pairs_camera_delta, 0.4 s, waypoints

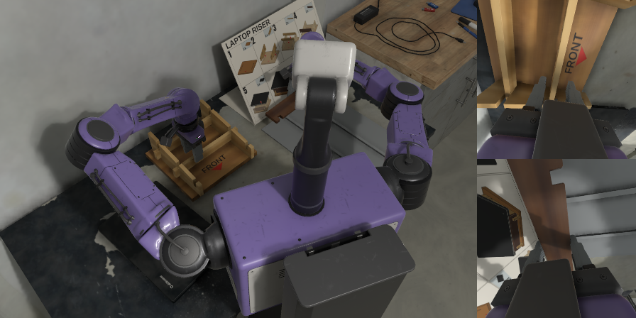R 200 -207 1488, -10 66 74, 70 58 -42, 51. L -139 -20 1346, 6 64 77, 67 54 -50, 42. Base. Camera 1113, -4 -63 -77

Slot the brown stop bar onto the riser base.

R: position x=-43 y=-4 z=-84 rotation rx=+7.8 ry=-14.2 rz=+1.2 grip=-10 | L: position x=+47 y=-47 z=-42 rotation rx=-7.9 ry=+3.9 rz=-11.5 | base forward=+0 left=+0 turn_left=+0.0
